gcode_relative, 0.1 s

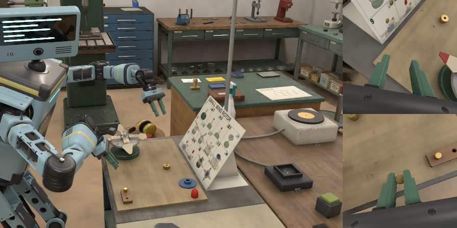R 419 -162 106, 56 4 -83, 8 -100 0, 13. L 598 247 166, 41 -48 -77, -76 -64 0, 35. Base. Camera 610 -1607 933, 2 92 -38, 100 -1 3

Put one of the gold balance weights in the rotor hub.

T1 G91 G1 X-5.2 Y27.3 Z5.4 A-0.1 B0.0 C1.2 S0.1
